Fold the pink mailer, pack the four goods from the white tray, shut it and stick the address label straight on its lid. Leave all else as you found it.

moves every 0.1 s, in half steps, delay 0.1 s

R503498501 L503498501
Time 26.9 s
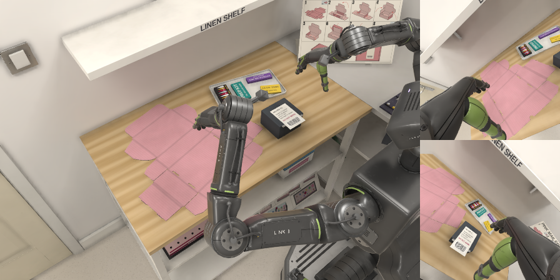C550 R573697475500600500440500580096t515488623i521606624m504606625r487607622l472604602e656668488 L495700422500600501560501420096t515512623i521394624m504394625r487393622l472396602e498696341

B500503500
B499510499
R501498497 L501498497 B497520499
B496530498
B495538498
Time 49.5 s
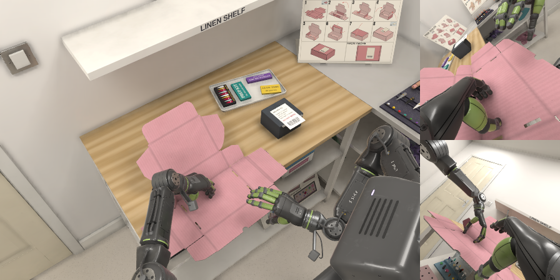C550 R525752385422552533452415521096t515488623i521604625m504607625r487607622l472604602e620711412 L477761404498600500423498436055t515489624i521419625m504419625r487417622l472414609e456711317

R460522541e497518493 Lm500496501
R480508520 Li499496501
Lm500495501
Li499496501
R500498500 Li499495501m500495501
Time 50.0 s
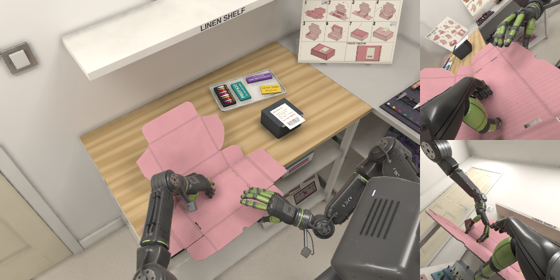C550 R519759391417547531456412516096t515488623i521604625m504607625r487607622l472604602e621717410 L477761404499600500423500436055t515489624i521419625m504419625r487417622l472414609e456711317

R496482501499502498500 L498528494
R493458505498504494500 L498530494
R486444514495510487500 Li499494500m501496501
R479440523491514482500e491456516 Li499494501m501496502
R470444533490518478500t499505502 Li499493501
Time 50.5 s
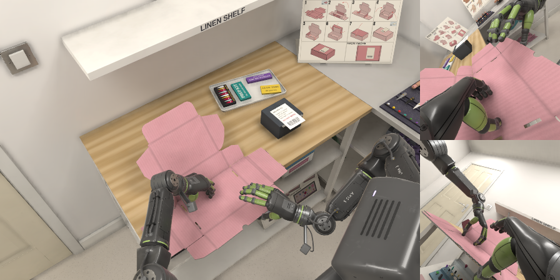C550 R518752392421552533452415520096t516484622i521604625m504607625r487607622l472604602e622713411 L477761404499600501423500436056t515489624i521419625m504417625r487417622l472414609e456712316

R464450539488520475500
R458462548486520473500t499509503
R455474556484520476500t499510504e450448515 L500532496i499492500m500496501
R454488560484520476500t500511504
R453498563484522476500
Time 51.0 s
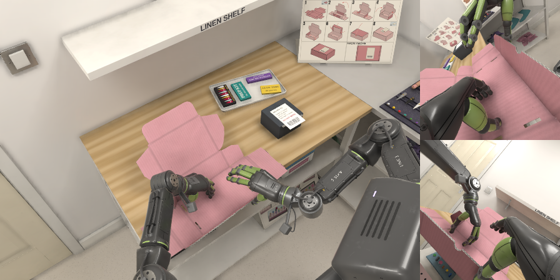C550 R510742402441572537440430539096t515484621i521604625m504607625r487607622l472604602e614701415 L477761404500600501423500436056t515489624i521419626m504417625r487417622l472414609e456712316

R454514565483522477500t500511504
R458528563483520479500t500512504e444478500 Li499491500
R470524546488514485500t500512504
R485510523t500512504
Rt500511503 Li499491500m501496502
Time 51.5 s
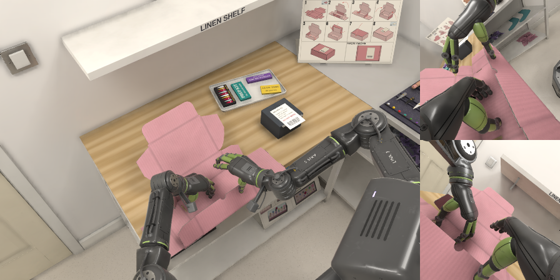C550 R500746416463587533435450558096t515487623i521604625m504607625r487607622l472604602e601693416 L477761404500600501423500436056t515489624i521419625m504417625r487417622l472414609e456712316

R498502507500502500500 Li499491500
R509500501493504492500 Li499490500
R522494491482508481500
R529498487475510473500
R528510489469510469500t499503501
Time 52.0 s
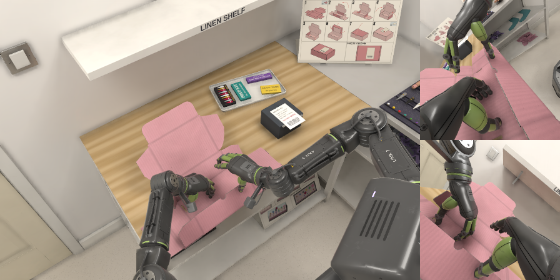C550 R503746414471591528434460564096t516493625i521604625m504607625r487607622l472604602e601690416 L477761404499600501423500436057t515489624i521418625m504417625r487417622l472414609e456712316

R522522496466512466500t499500500e484468497 L500532496m500497502e507506506
R517526500464512467500t499498500e478474498 Le506504504
R513530499463510469500t499497499e480486497 Lt499501501
R509534501463508469500t499497499 Li500490500
R508538499463508469500t499498499 Lt499501500i500491499
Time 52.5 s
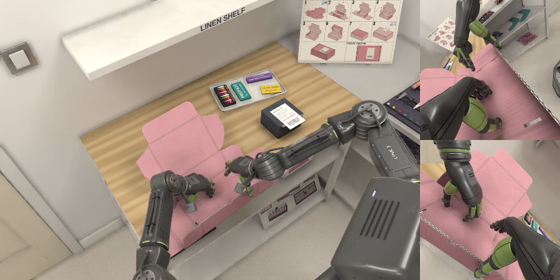C550 R510751411501600499435501576096t515492624i521604625m504607625r487607622l472604602e597684416 L477761404499600501423500436057t515489624i521417626m504417625r487417622l472414609e456711316

R506540493463506469500t499499500 Li500491499
R503528492473504480500t500499500 Lt500494499i500501500m500501500
R501512497488502492500 Lt500486499i500511500m500503500
Lt501477497i500517500m500505500
hold
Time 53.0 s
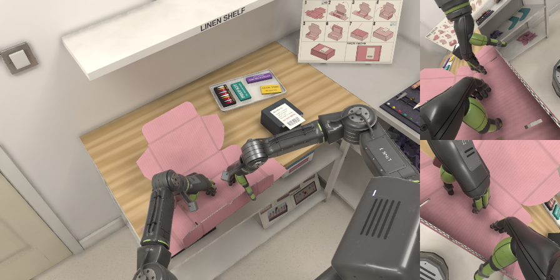C550 R511757410520595474442533575096t514488623i521604625m504607625r487607622l472604602e591686415 L477761404498600501423499436062t515490624i520408625m504419624r487417622l472414609e456711317

Rm500499501 Lt501483498m500503500
L492516490t499512502i501508501m500498501r500502500l500502500
R503516497 L491474488t499519502i501505501m500494501r500499500l500501500
R505518496 L489438489495494504500i501507500m500494501r500499500
L497442497i500501500m500497500r500499500l500499500
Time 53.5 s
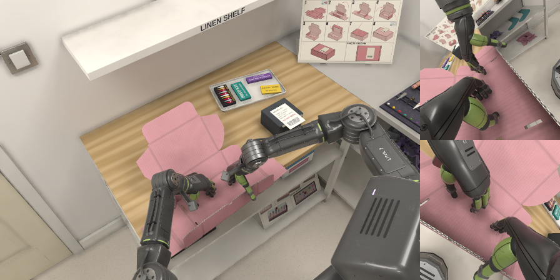C550 R511757410519595475442532575096t515487623i521604625m504605625r487607622l472604602e591686415 L477760403498600499423498436049t515482624i521417626m504419625r488418622l473416609e455710316

Rm500503502 Li500499500
Rt501502501 L502496499m500501500
R506516493m501503502
R500500500500500500500 L502500499
Rt501503501m501504501 L502500499
